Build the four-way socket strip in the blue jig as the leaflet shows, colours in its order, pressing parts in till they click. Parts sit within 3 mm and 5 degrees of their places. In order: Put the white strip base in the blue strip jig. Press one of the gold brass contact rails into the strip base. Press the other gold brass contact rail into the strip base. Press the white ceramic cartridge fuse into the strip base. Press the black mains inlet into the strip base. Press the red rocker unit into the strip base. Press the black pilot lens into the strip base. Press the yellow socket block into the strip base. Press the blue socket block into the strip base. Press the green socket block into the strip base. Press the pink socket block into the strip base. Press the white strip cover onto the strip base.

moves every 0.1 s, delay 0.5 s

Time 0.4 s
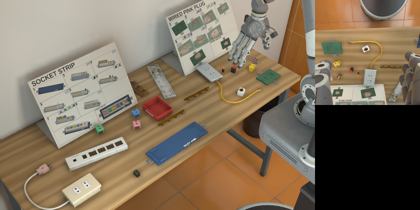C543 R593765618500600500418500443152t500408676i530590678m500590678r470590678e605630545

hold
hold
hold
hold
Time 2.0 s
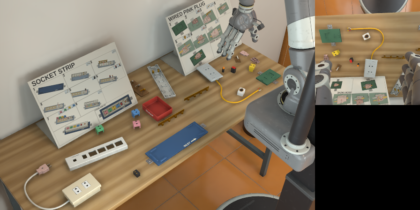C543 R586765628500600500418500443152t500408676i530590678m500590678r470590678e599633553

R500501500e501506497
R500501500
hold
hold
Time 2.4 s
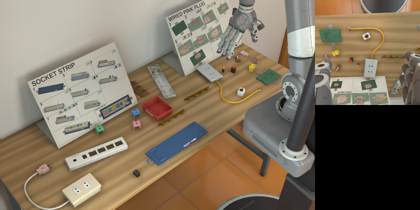C543 R586765628500600500418500443152t500408676i530590678m500590678r470590678e601638549

hold
hold
Ri500507497r500507497
Ri500517491r500517491
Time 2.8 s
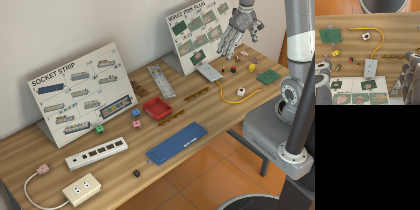C543 R586765628500600500418500443152t500408676i530590678m500590678r470590678e601640548

Ri500523487r500523487
Ri500523486r500523486
Ri500516489r500516489
Ri500512491r500512491
Ri500508494r500508494
hold
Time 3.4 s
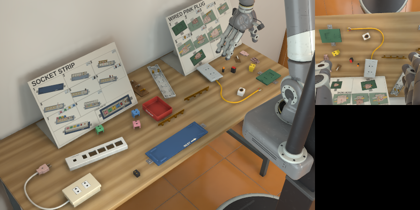C543 R586765628500600500418500443152t500408676i530604671m500590678r470604671e601640548

R499500500500501500500t500505500m500495500
R495503500500504500500t500512500m500488500
R489506501500509500500
R484509501500516500500t500510499m500490499
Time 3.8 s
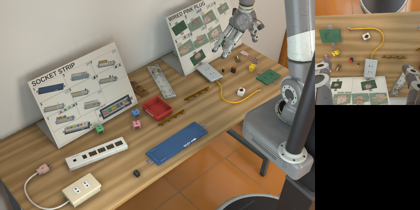C543 R586765628500600500418500443152t500407676i530622659m500590678r470622659e601640548

R480510501500522500500t500508499m500490499
R479511501500525500500t500507500m500489500
R478511502500525500500t500507500m500488500
R479511502500525500500t500507500m500487500
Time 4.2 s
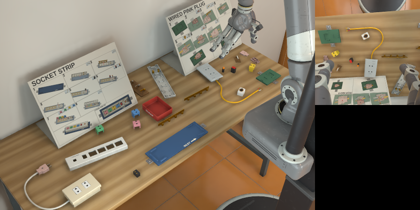C543 R584767628500600500414500449139t500417677i530625657m500580679r470625657e600641549

R479511501501526500500t500507500m500488500
R479511501501526500500t500508500m500488500
R479511501500526501500t500508499m500488500
R479511501500525501500t500509500m500488497
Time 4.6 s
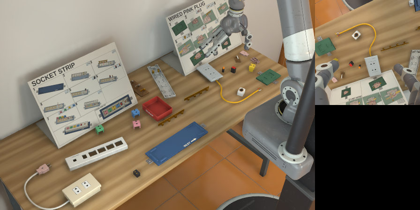C543 R574771629500600499401500483119t500425676i530625657m500567678r470625657e593643553

R479511502500525500500t500509500m500488492
R478511501501526500500t500510500m500494496
R479511501501526500500t500510500m500496494
R479511501500525501500t500510500e478512499
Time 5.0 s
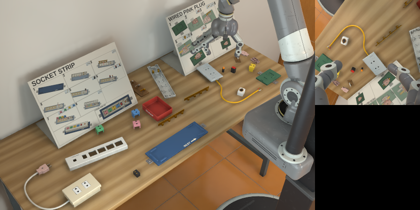C543 R565777630500600500403500525096t500433676i530625657m500553678r470625657e585647555

R479511502500525501500t500510497e477513499
R478511502500526500500t500510493m500501500e479513499
R479511501500526500500t500508499i500498501m500488497r500498501
R479511501501526500500t500503496i500500499m500501500r500500499
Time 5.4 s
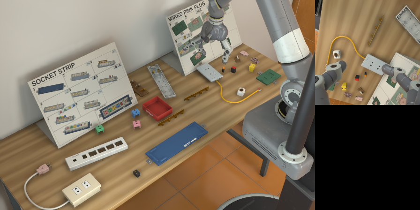C543 R555782631501600500421501561075t500444676i530625657m500542672r470625657e576652556

R479511501501526500500t500505498i500499500m500494498r500499500
R479511501500525501500t500514496i500496504m500486496r500496504
R479511502500525501500t500502497i500501500m500501500r500501500
R479511501500526500500t500497497i500502499m500508502r500502499
